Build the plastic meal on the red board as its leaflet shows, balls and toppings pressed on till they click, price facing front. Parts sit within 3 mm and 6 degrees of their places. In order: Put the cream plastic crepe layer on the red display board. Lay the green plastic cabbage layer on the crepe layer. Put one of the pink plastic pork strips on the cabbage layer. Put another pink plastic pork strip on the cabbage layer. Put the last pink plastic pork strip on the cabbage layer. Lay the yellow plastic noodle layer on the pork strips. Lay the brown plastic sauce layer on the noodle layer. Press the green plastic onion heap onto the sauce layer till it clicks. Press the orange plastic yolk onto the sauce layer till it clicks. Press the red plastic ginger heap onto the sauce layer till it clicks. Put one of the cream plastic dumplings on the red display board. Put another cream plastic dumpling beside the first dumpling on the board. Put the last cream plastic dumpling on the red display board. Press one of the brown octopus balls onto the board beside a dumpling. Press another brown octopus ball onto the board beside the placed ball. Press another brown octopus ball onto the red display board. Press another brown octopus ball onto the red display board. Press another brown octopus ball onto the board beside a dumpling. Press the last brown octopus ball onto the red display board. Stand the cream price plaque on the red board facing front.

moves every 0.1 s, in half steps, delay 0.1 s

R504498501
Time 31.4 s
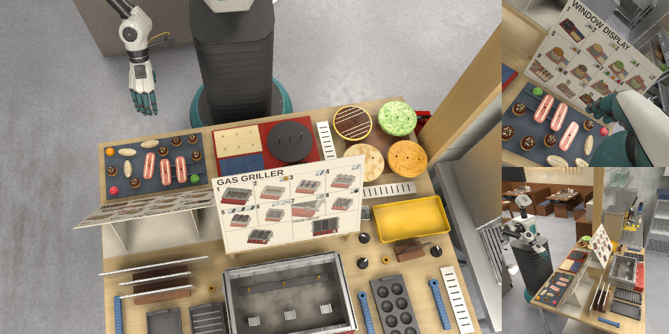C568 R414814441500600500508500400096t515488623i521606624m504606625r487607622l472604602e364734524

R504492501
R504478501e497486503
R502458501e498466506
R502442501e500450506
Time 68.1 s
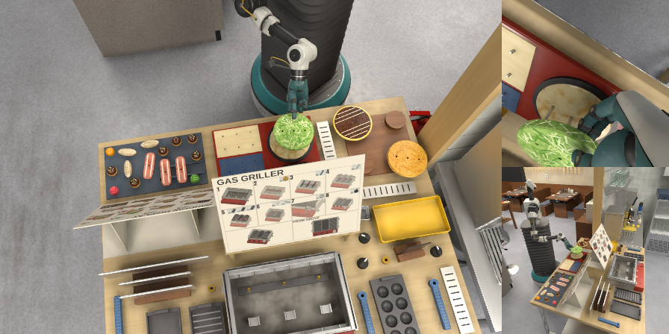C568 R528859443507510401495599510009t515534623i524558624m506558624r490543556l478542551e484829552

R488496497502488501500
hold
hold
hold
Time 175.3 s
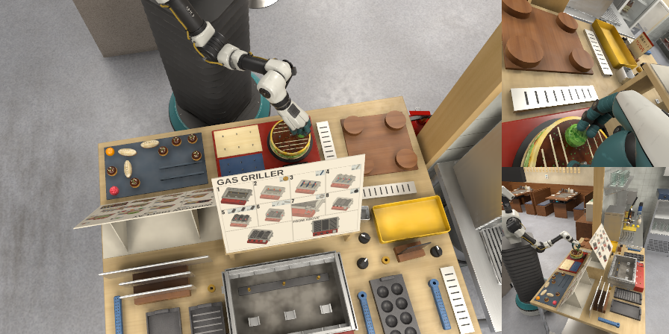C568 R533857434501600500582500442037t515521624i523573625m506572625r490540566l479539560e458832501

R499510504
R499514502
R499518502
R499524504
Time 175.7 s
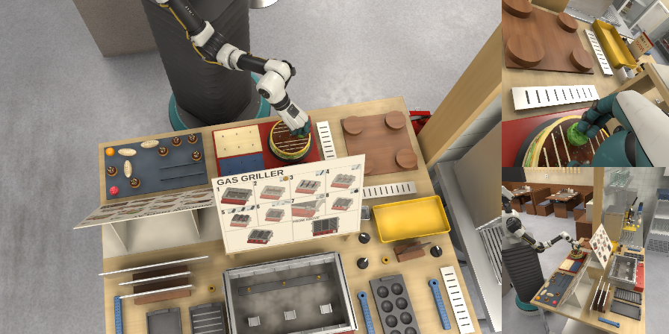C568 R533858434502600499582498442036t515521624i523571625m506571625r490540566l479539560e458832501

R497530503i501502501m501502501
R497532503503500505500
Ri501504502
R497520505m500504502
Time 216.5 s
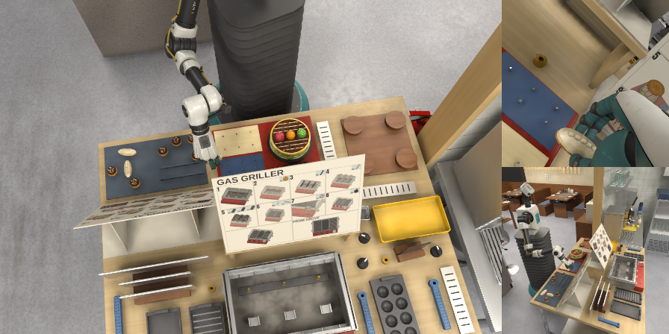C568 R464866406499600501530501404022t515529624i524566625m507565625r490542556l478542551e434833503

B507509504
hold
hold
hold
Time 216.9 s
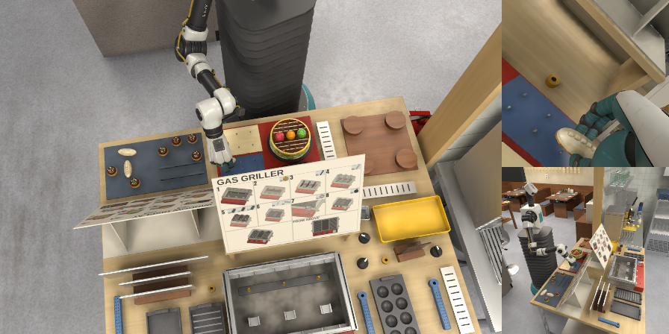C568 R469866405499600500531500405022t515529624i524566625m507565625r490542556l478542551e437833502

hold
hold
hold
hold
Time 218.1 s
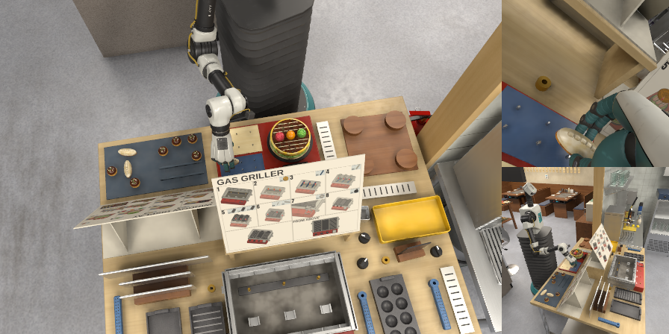C568 R474866405500600500502500400022t515529624i524566625m507565625r490542556l478542551e454838504

R522500504500540500500
R522500504500540500500
R524500502499538502500
R524500502499538502500
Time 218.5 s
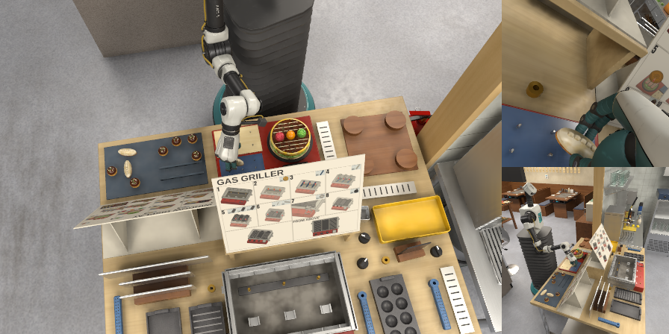C568 R478867405500600500474500404022t515529624i524566625m507565625r490542556l478542551e466839504

R524500504500540500500
R522502504500540500500
R522500504500538500500
R522500504500538500500
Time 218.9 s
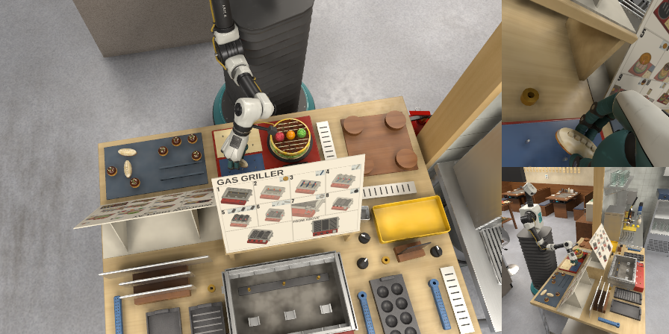C568 R483868406500600500448500415022t515529624i524566625m507565625r490542556l478542551e476838502

R522500504500540500500
R522502504500540500500
R522500504500540500500
R522500504502538501500
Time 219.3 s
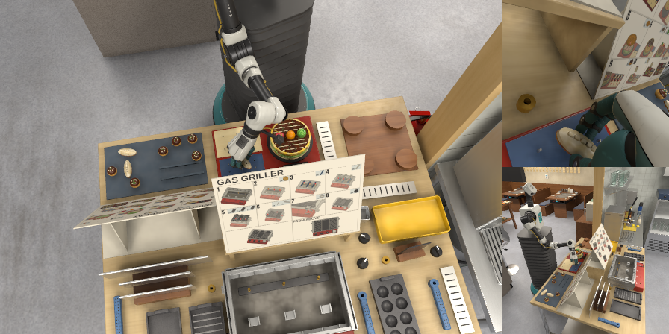C568 R487869406501600500426501432022t515529624i524566625m507565625r490542556l478542551e484835499

R524500504502538501500
R522500504499540502500
R522500504500540500500
R522500504500538500500
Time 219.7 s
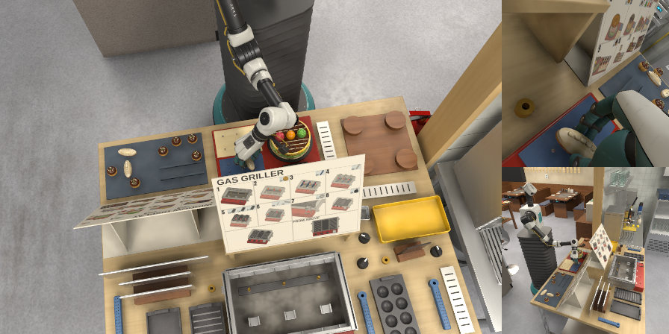C568 R491869406500600500411500455022t515529624i524566625m507565625r490542556l478542551e491830493

R522500504500536500500
R518498503500530500500
R514498504500522500500
R507496504500512500500
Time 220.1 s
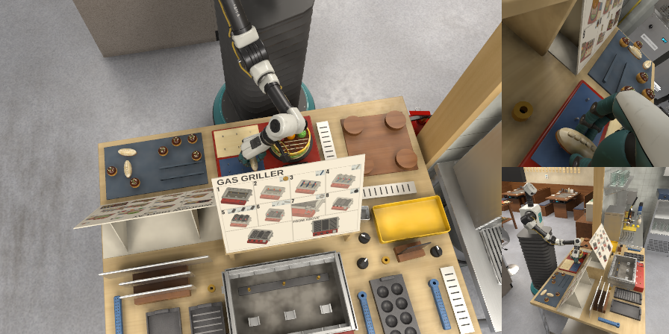C568 R495870407500600500403501477022t515529624i524566625m507565625r490542556l478542551e495825488

hold
R499496502
hold
hold
R501504502501500498500
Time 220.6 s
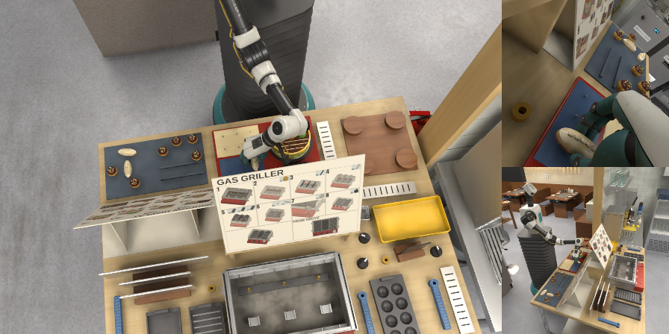C568 R496870407501600500402501481022t515529624i524566625m507565625r490542556l478542551e495825488

R501510502
R501512504
R501510504
R501510502
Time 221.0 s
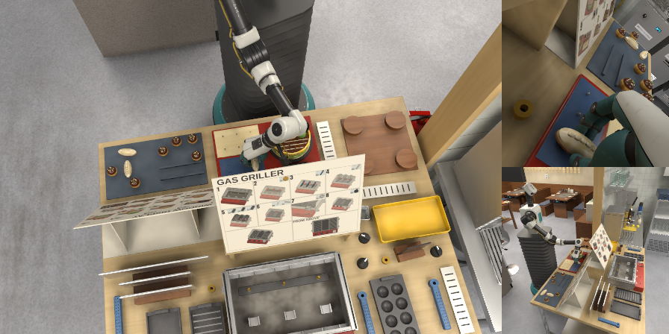C568 R496873407501600501402501481022t515529624i524566625m507565625r490542556l478542551e495825488

R501508502
R501504502
hold
hold
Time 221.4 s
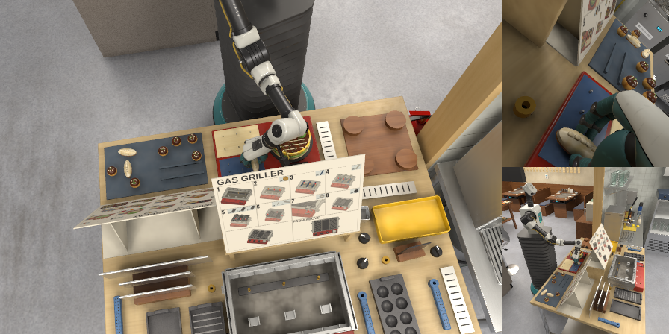C568 R496874407501600501402501481022t515529624i524566625m507565625r490542556l478542551e495825488

Rt500510498i499495499m499494498r500501500
Rt500503499i500498499m500498499r500501500
Rt500499500i500501500m500501500r500499500
Rt500497500i500503500m500503500r500499500
Rt500497500i500505500m500505500
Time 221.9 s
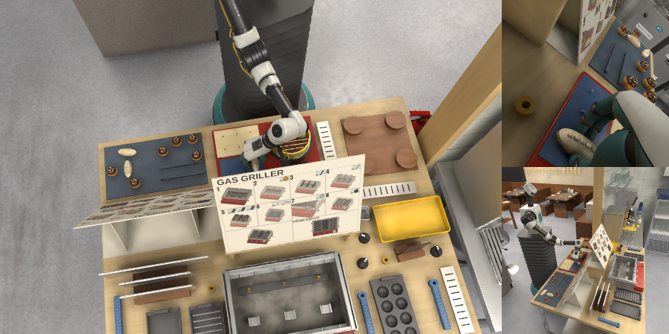C568 R496875407501600501402501481024t515527624i524566625m507566625r490542556l478542551e495825488

hold
hold
hold
R499496502i500502501
R499486502
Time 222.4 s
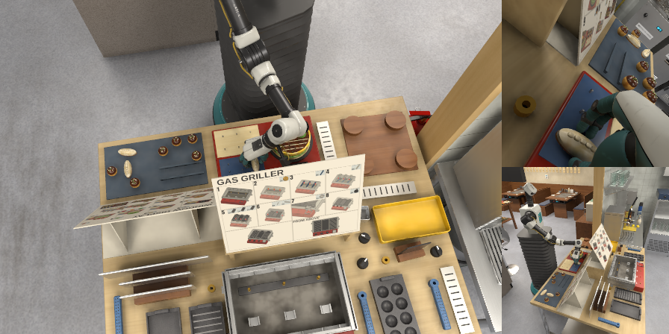C568 R496875407501600501402501481031t515524624i524570625m507570625r490542556l478542551e495825488

R499472502
R501450502t500499500i500499500r500499502l500499502
R501438502r500499503l501498505
R501452502r500499507l500499504
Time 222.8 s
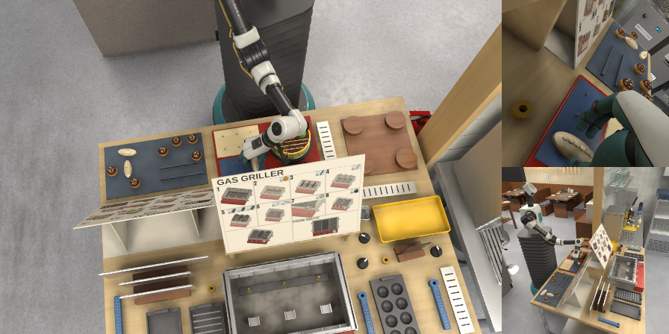C568 R496868407502600501402502481032t515524624i524571626m507570625r490541557l478541552e495825488

R501478502
Rr500500504l500500502
Rr500500502
Rr500500502
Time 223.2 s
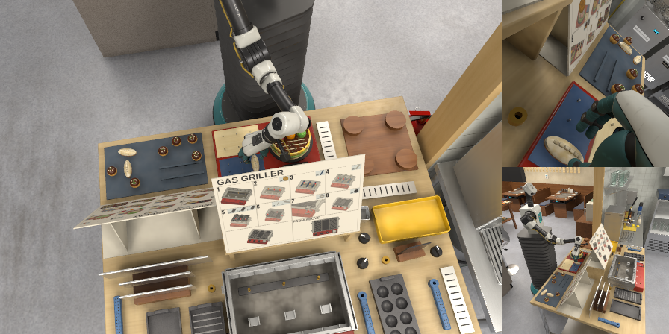C568 R496864407501600501402502481032t515524624i524571626m507570625r490540564l478540556e496824488

R485496502t500499500m500501500r500500502l500500502
R456496501
R425498501
R404500503l501500501
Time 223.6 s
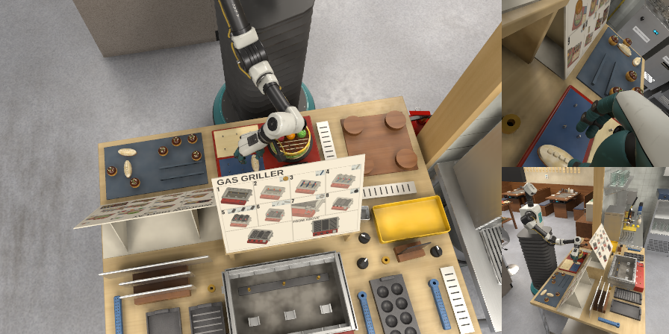C568 R488864407501600501402502481033t515523624i524571626m507571625r490540566l478540558e490827488

R392498502
R388498501500502500500
R390496502l500499501
R390498502
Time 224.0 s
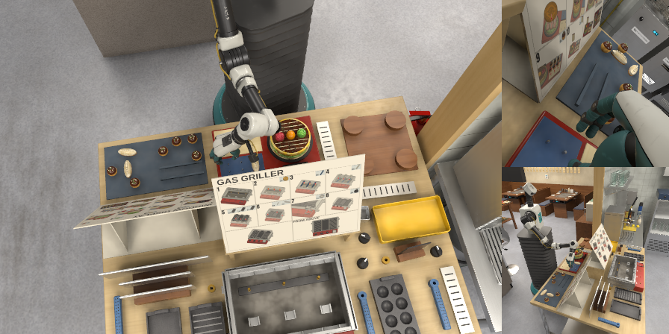C568 R465865406502600501402502482034t515523624i524571626m507571625r490540566l479539559e473831488

R392496502499500502500
R388496501
R390498502
R390498502499502502500
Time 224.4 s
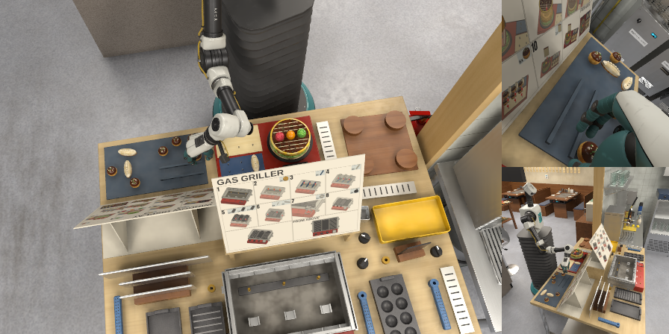C568 R443865406501600501402501481034t515523624i524571626m507571625r490540566l478539560e455831489

R388498501
R390496500
R390496502
R392496502
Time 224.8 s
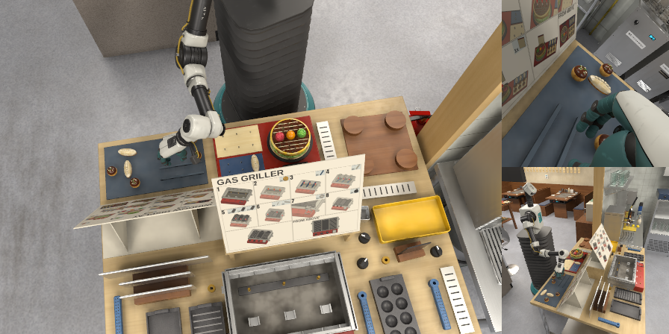C568 R420865406501600501402501482034t515523624i524571626m507571625r490540566l478539560e436827490

R390496502
R390496502499502502500
R390496502
R390498502
